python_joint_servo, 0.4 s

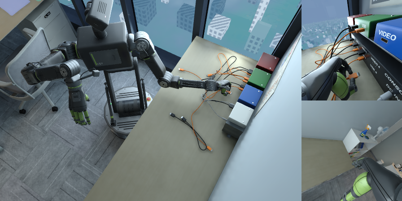R joints 123 19 -77 79 -96 101 -121, 502 -50 525, 0 0 -100, 100 0 0, 96, tips 15 -12 123, 21 106 124, 4 106 125, -13 107 122, -28 104 102. L joints 20 19 63 79 -41 -71 86, 250 756 32, 29 38 -88, 79 -61 -1, 4, tips 18 -33 107, 19 -59 109, 6 -45 62, -11 -42 56, -22 -41 51. Torso joints 473. Base. Camera 989 278 1526, -45 -3 -89, 9 99 -8
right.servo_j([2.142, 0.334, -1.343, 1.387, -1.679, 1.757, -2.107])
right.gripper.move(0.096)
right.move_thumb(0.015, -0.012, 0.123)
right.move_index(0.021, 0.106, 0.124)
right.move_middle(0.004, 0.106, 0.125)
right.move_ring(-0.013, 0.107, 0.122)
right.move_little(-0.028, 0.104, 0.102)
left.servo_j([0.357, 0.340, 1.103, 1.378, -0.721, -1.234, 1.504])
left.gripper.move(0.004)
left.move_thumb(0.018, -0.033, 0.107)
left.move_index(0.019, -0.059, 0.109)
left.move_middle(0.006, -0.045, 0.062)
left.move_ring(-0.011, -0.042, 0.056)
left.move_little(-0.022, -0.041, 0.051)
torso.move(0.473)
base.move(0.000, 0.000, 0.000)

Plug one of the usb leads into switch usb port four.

right.servo_j([2.142, 0.333, -1.343, 1.385, -1.679, 1.756, -2.108])
left.servo_j([0.387, 0.380, 1.084, 1.272, -0.758, -1.197, 1.561])
left.gripper.move(0.000)
left.move_thumb(0.020, -0.051, 0.096)
left.move_index(0.022, -0.040, 0.096)
left.move_middle(0.007, -0.045, 0.063)
left.move_little(-0.021, -0.041, 0.051)
